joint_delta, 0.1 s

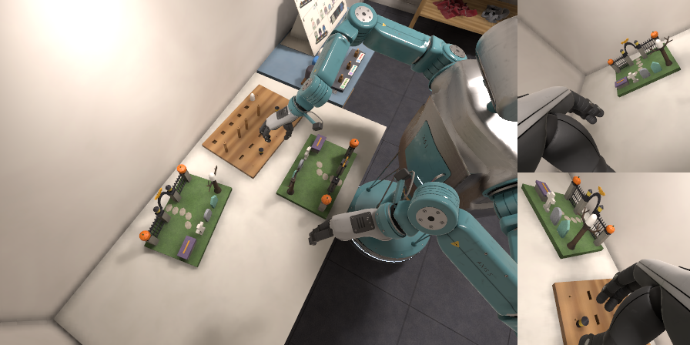R joints 119 29 -106 91 70 -67 71, 635 -127 166, -1 -1 -100, 100 -4 -1, 44, tips 15 17 125, 21 76 125, 4 76 125. L joints 136 55 -95 106 86 -83 51, 548 256 323, 0 0 -100, -100 0 0, 96, tips 15 12 123, 21 -106 124, 4 -106 125. Torso joints 205. Base. Camera 729 392 941, -2 -45 -89, -100 9 -2

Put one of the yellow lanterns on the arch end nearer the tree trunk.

R456504487424498587404499t500500500m500500500 L499500500501500500500500 B500500500
